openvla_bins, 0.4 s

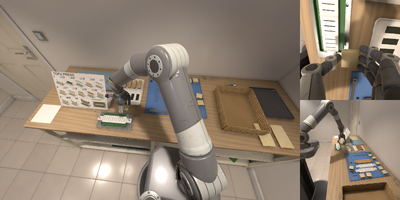R -195 51 886, 0 55 84, 7 -83 55, 46, tips 0 -36 176, 30 32 178, 0 33 178, -30 33 178. Base. Head 10 55. Camera 872, 0 -57 -82

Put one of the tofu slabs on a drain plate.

108 173 110 129 129 129 72 128 128 128 128 128 128 128 128 128 128 128 128 128 128 128 128 128
